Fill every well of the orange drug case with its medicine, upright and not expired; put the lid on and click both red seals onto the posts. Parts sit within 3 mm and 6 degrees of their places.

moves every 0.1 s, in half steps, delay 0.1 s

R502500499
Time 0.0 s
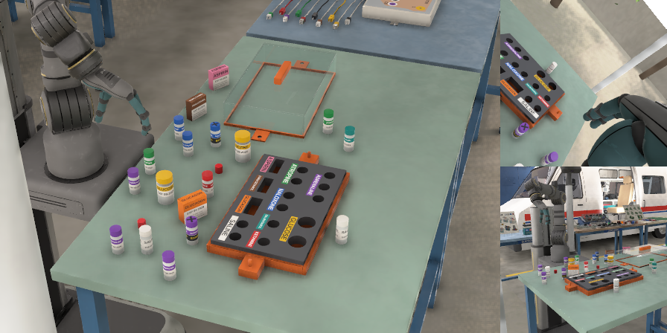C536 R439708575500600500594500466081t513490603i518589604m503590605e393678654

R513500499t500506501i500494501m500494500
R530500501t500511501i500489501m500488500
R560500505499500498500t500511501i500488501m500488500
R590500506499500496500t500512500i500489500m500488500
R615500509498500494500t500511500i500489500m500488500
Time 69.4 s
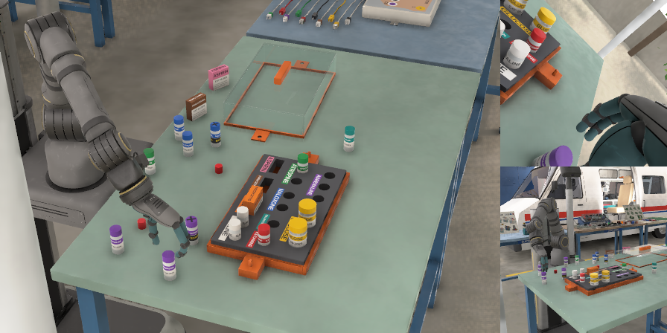C536 R459761550500600500586500450045t513511605i518568606m503568605e399689625

R501530502
R501540502t500506500i500495500m500495500
R502540499t500505500i500494500m500495500
R500528500t500505500i500494500m500495500
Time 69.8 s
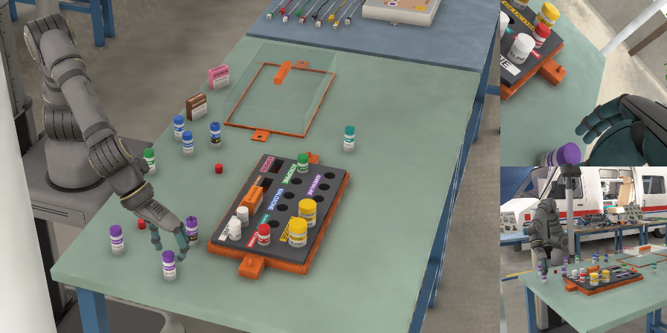C536 R459766550500600500586500450033t513517605i518562606m503562605e399690623

Rt500505500i500494500m500495500
Rt500505500i500494500m500495500
Rt500505499i500494499m500495500
R502500499t499505499i500494499m500495500
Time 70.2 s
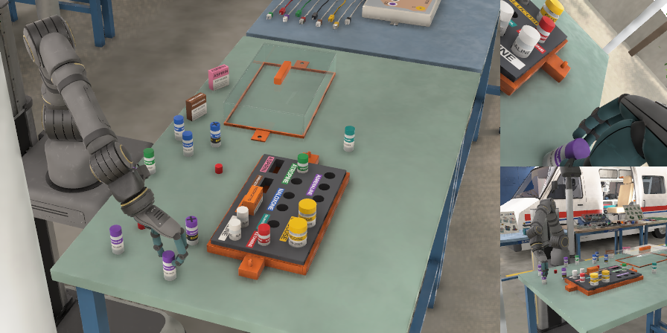C536 R459768550500600500586500450021t513522605i518555606m503556605e399690622

Rt499500500i500496500m500495500
Rt500502500i500498500m500499500
Rt501511497i500495498m500498499
Rt502519494i499491496m500497498
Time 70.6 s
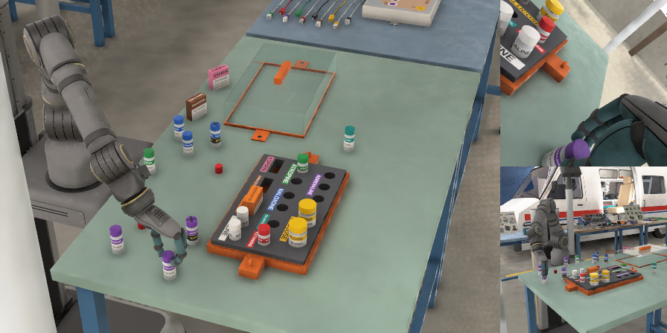C536 R459768550500600500586500450019t513522605i518553605m503554605e399690622

Rt502520493i499489496m500495497
Rt502519494i499488496m500493497
Rt501515496i500490497m501494498
R500490500t501512497i500491498m501495499
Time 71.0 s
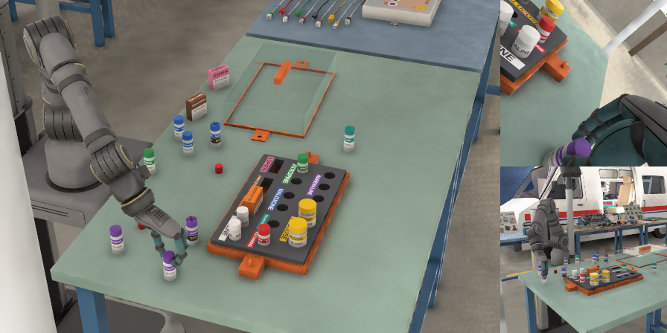C536 R459768550500600500586500450016t513525604i517553605m503554605e399690622

R500470500
R505442502m500495498
R517412511
R538402526
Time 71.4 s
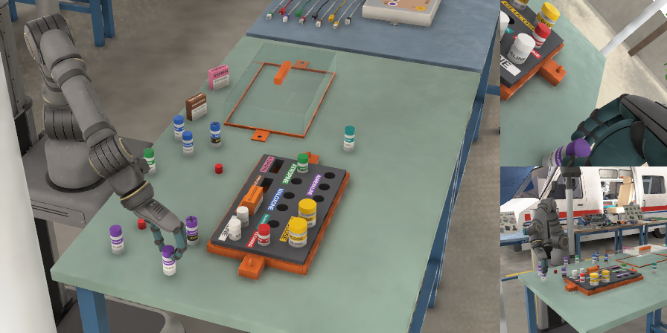C536 R460761550500600500586500450017t513524604i518552605m503554605e399689625

R567408545
R591430563
R611456575
R620478582
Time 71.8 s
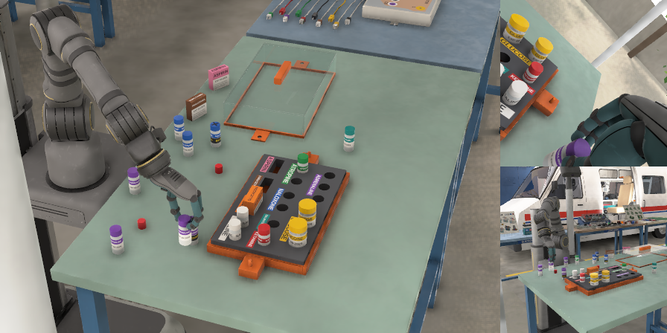C536 R472749559500600500586500450017t513524604i518552605m503554605e402687631

R623490585
R623496585
R624500587
R623500585
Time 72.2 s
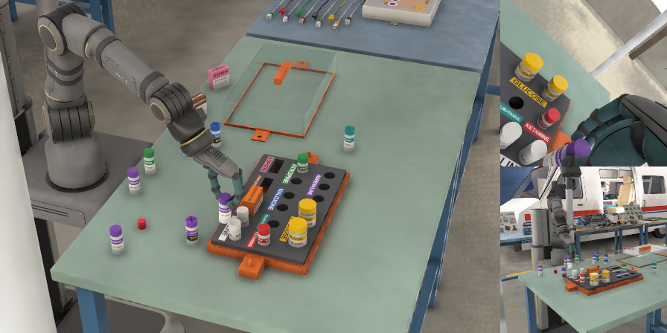C536 R491747572500600500586500450017t513524604i518552605m503554605e407688631

R623500585e550518479
R623500585t501514496
R623500585t501513496
R624502587t502514496i499491497
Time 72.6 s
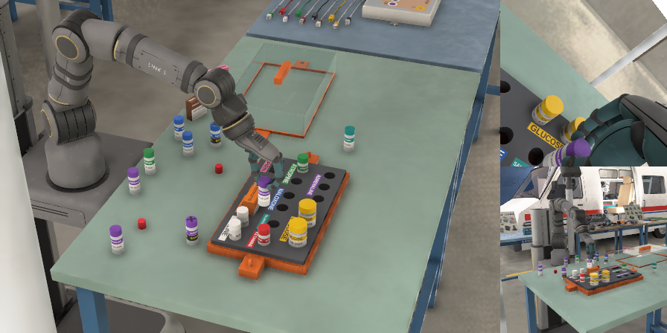C536 R511748586500600500587500450017t513524604i518552605m503554605e415691628

R623508585t501513496i499492497
R615522580
R602540570t501514496i500491497
R576554552t502516495i500490496m501495498
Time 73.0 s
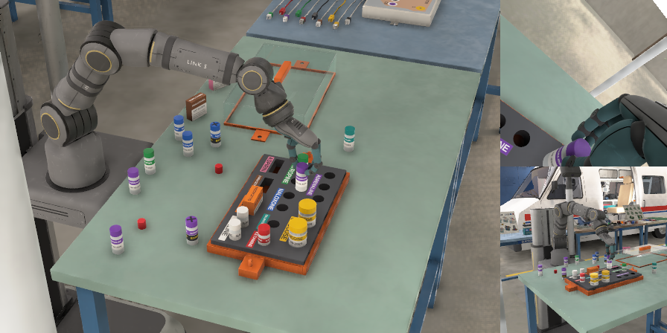C536 R529750599500600500586501450017t513524604i518552605m503554605e429698627

R546556531t502518494i500489496m501494498
R520546514t502516495i499490497
Rt501513496i499493497m500495498
hold
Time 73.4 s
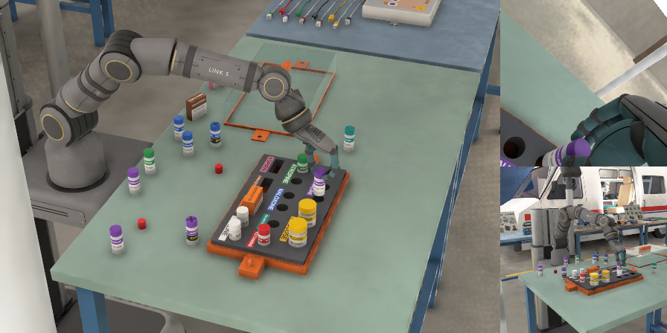C536 R535758603500600500586500450016t513524604i518552605m504554605e434702627

R498504501i499492497
Ri499492498
hold
hold
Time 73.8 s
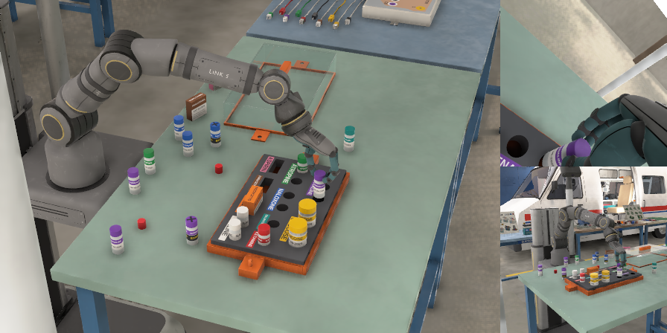C536 R535759603500600500586500450017t513524604i518553605m503554605e434702628

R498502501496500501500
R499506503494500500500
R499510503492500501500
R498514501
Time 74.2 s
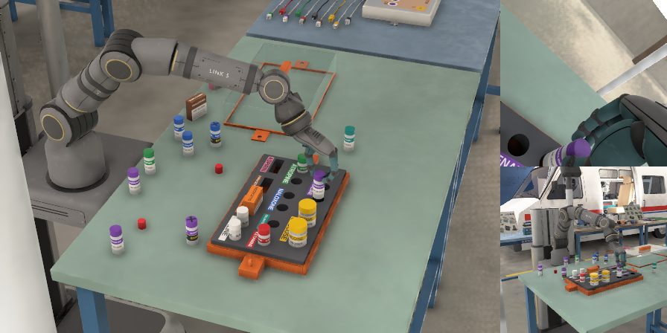C536 R535759603500600498586499450017t513524604i517553605m503554605e434701628

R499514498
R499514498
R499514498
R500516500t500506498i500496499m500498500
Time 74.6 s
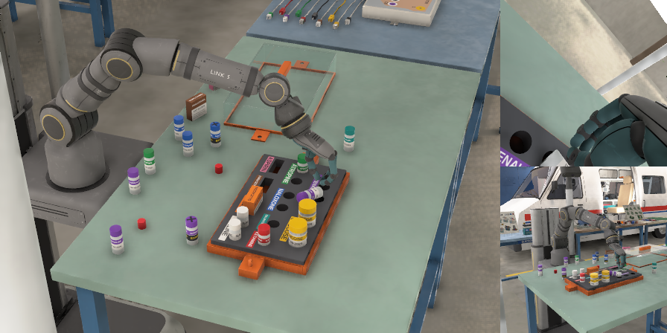C536 R535762603500600496586498450000t514535601i517545603m504549603e435701629

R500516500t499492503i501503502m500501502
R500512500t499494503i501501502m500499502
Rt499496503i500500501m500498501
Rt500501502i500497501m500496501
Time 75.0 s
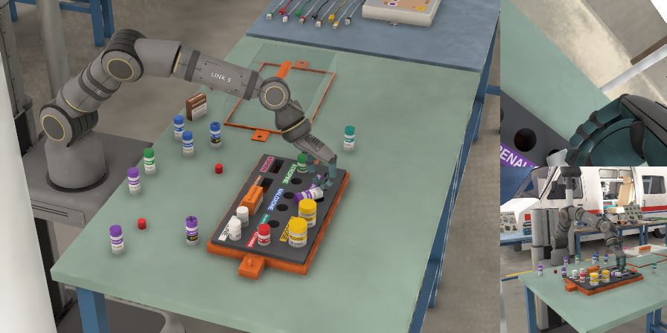C536 R535764603500600496586498450005t513530604i518547605m504549605e435702629

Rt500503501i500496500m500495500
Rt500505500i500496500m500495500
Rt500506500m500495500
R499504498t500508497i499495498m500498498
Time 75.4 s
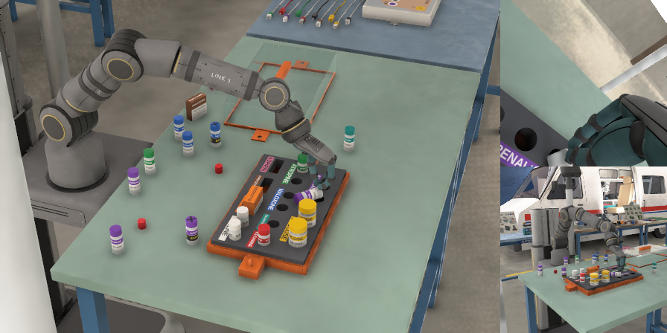C536 R535764603500600496586498450000t513534605i518543606m504543605e435702629

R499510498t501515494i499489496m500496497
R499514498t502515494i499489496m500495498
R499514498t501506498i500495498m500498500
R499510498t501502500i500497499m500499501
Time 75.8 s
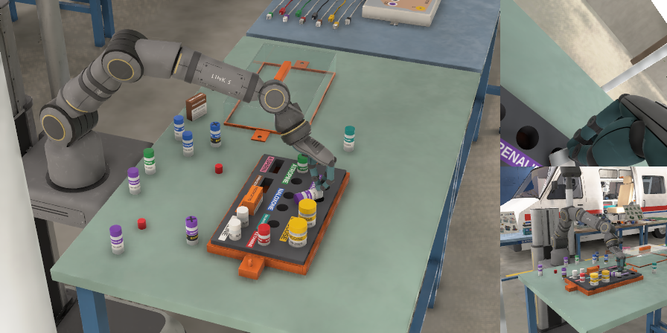C536 R535766603500600496586499450000t512537604i518542605m503541605e435702629

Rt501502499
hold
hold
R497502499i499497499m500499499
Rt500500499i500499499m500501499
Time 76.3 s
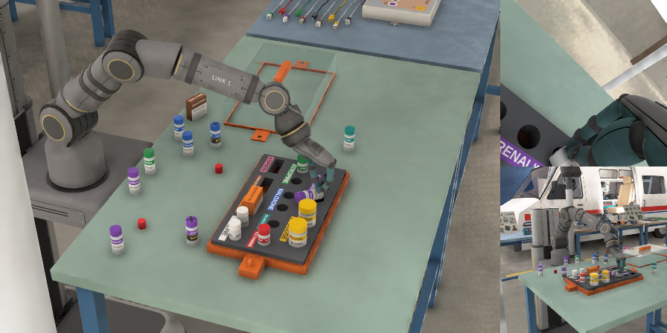C536 R535766603500600496586498450000t512536604i518543606m503542605e436702629

Rt500491501i501508501m500510501
Rt500480501i502519501m499521502
Rt500476501i500522500m500522500
Rt500476500i499518499
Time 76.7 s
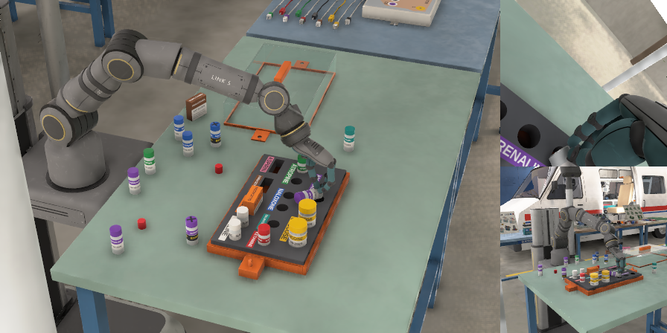C536 R535766603500600496586498450014t512528604i520554607m503555606e435702629

Ri498509499m501508499
R500490500t500496500
R500470500t500501500
R507458517500496500500
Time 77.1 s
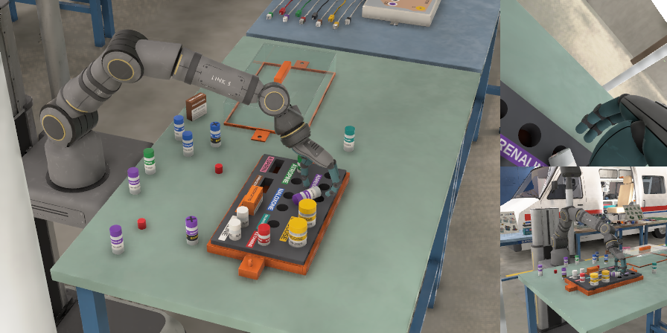C536 R535766603499600496586499450044t512510604i518566606m504566605e435702629

R520462552499490496500
R536474591500484494500
R546488624498480490500
R551494637498476490500
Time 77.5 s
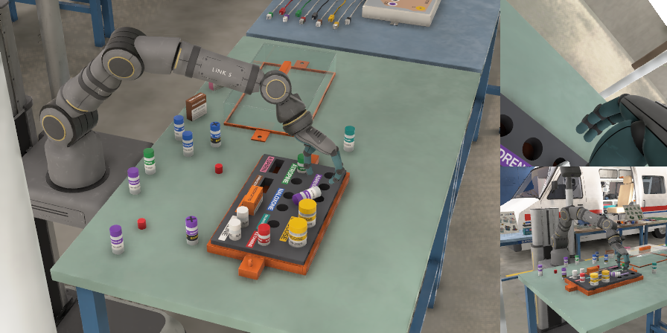C536 R538761612502600496589497454042t512512604i518566606m504566605e436701632

R553498642498476490500
R553498642498474490500
R553500642500474489500
R552500639500474489500
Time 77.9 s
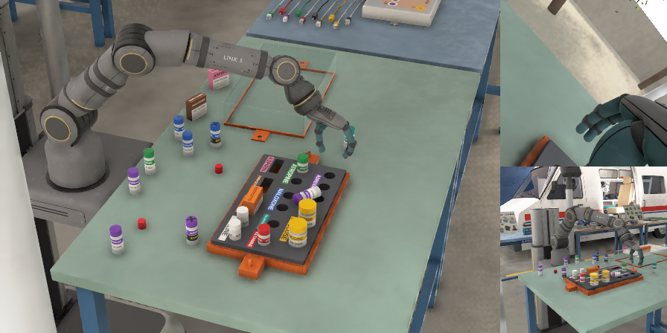C536 R547760634507600495594491467042t512512604i518566606m504566605e441704639

R550500633500476489500
R544500618501480491500
R534498592501484491500
R522498562
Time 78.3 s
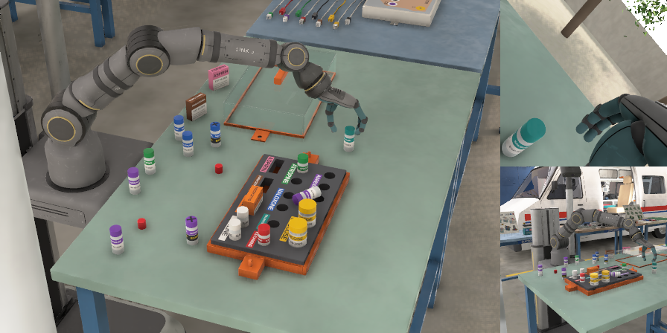C536 R555760655513599496597486479042t512512604i518566606m504566605e446709645

R512498532500494496500
hold
hold
hold
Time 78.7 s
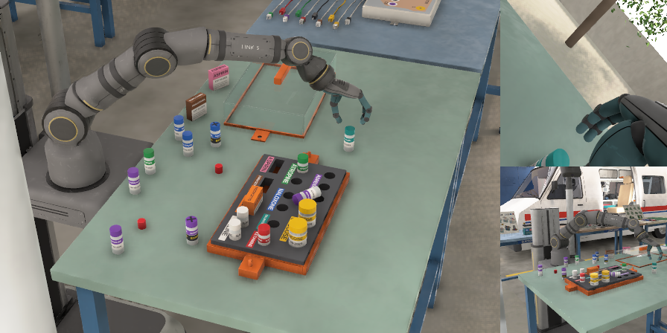C536 R557760661515599497597484482042t512512604i518566606m504566605e447710647

hold
hold
hold
R497498497
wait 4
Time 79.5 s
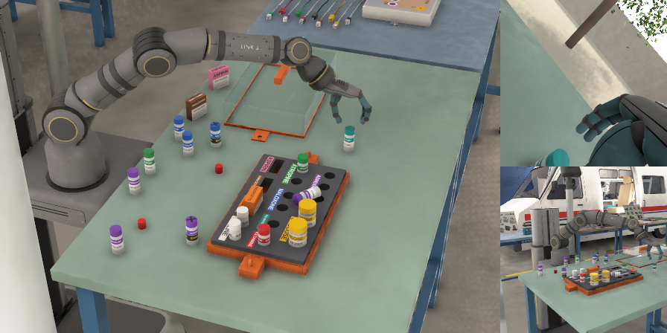C536 R557760661516599497597484482042t512512604i518566606m504566605e447710647

R499516498t500505501i500495500m500495500
R501534497
R501548497t500505500i500494500m500495500
R502546499t500505500i500494500m500495500e509512495
R500534500t500505500i500494500m500495500
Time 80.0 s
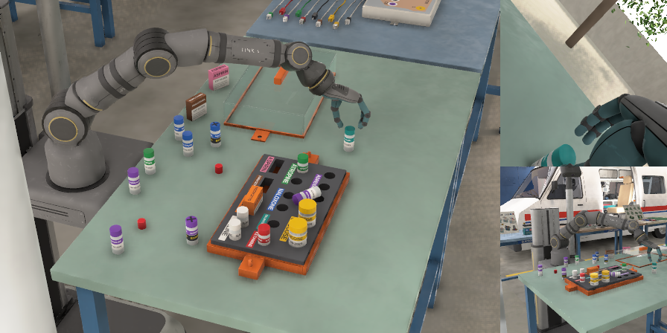C536 R557765661516599497597484482032t512517605i518561606m504561605e448711647

Rt500504500i500493500m500495500
Rt500505500i500493500m500495500
Rt500505500i500493500m500495500
Rt500501500i500498500m500495500
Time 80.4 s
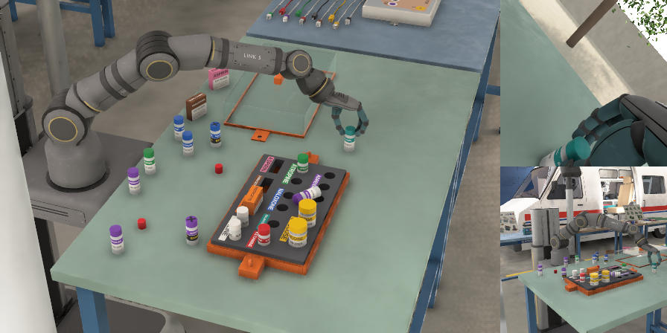C536 R557769661516599497597484482021t513521605i518554606m504555605e448711646

Ri500499499m500495500
Rt501508498i500493498m500498499
Rt502516495i499489496m500497498
Rt501517495i499489497
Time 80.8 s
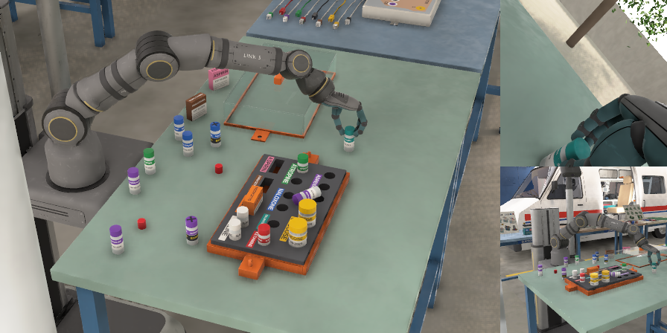C536 R557769661516599497597484482019t513521605i518552606m504553606e448711646

Rm500496498
Rt501515496
Ri500488496
R499488498t502515496
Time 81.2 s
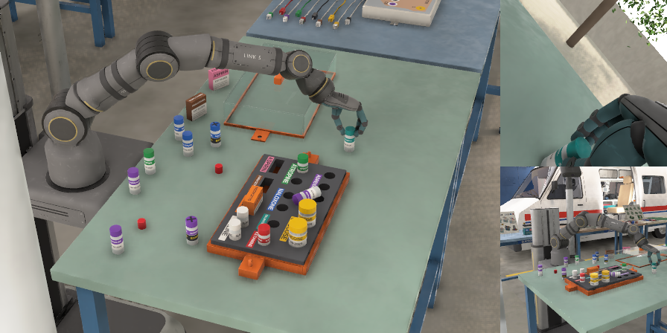C536 R557769661516599497597484482017t512523604i518552606m503553605e448711646

R499470498t502516496i499488496m500495498
R494444490
R487418477500504500500t502517495
R471408453500510500500
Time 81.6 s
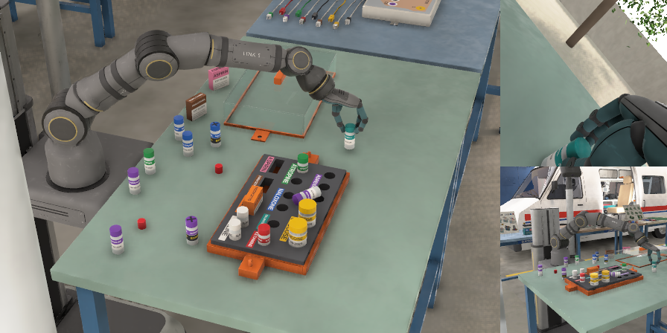C536 R557764660516599497597484482017t512523605i518551606m503553605e447710646

R456414425500518500500t502518495i499488496
R442438400500526500500
R432462385501530502500t502518494i499487495m501495498
R427480378501532502500
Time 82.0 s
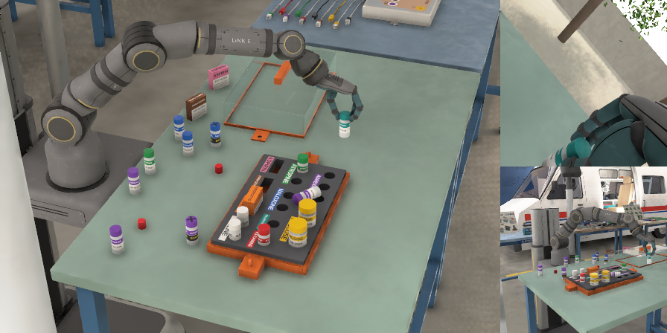C536 R550751649516599496595484473017t512523605i517551606m503553605e438701642

R425492374501532502500t503520494i499486495m501494498
R425496373500532500500i500487495m500493497
R425498373500532500500t502519494
R425498373500532500500
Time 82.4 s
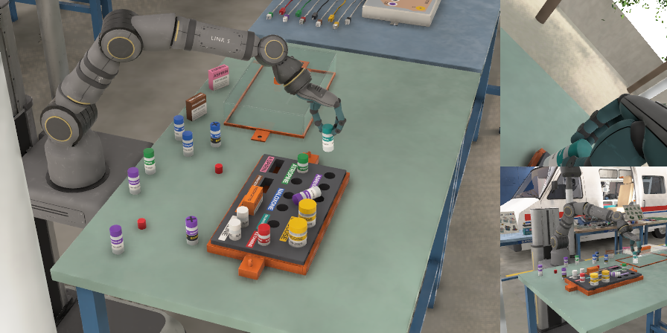C536 R538750629514599493589484457015t513524604i518550605m503554605e428694640

R427500374500532500500
R427500374498532501500
R427500374498532501500
R425502374501532502500
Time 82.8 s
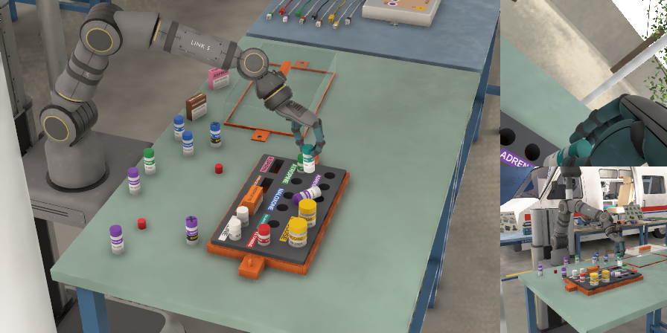C536 R527750609513599491580484442015t513524604i519549605m503553605e422691639

R425504374501532502500
R429514379500530500500
R436528392498528501500
R452542416500522500500
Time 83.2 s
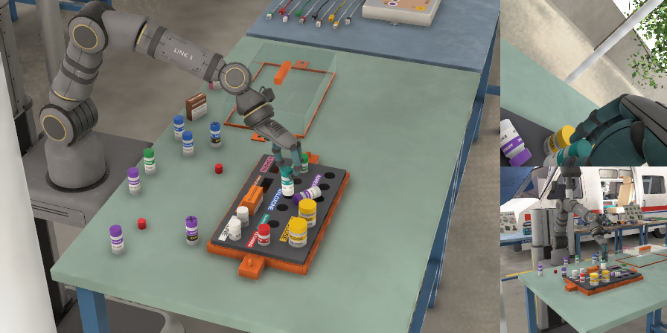C536 R515751590511599489569484429015t512524604i519549605m503553605e418690637

R472548449
R486542475
hold
hold
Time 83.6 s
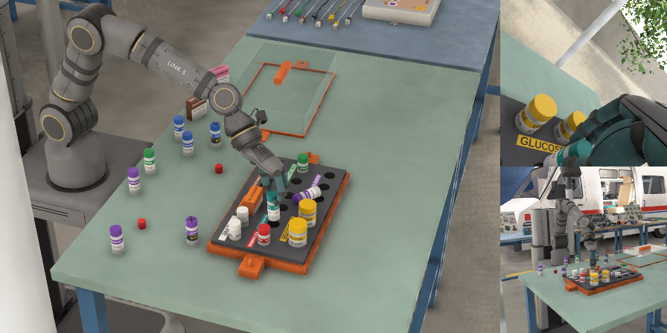C536 R510758581510599488563484424015t512524604i519549605m503553605e419690636

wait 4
R500500500
hold
R502500499
R502500499
